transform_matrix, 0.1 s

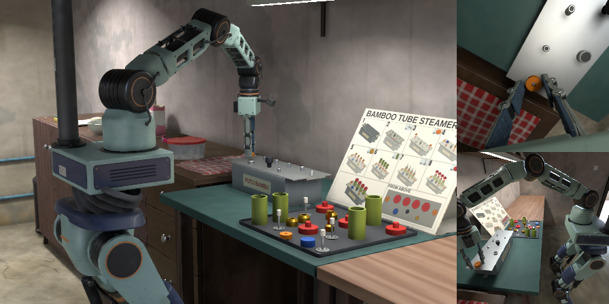R 602 307 898, 0 0 -100, -71 -70 0, 39. Base. Camera -650 -1540 1283, 53 83 -17, 84 -54 -1
matrix: 0.700 -0.714 0.001 0.602 -0.714 -0.700 -0.003 0.307 0.003 0.002 -1.000 0.898; gripper: 0.039
base: 0.000 0.000 0.000

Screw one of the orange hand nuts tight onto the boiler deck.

matrix: 0.951 -0.310 0.002 0.601 -0.310 -0.951 -0.003 0.306 0.003 0.002 -1.000 0.898
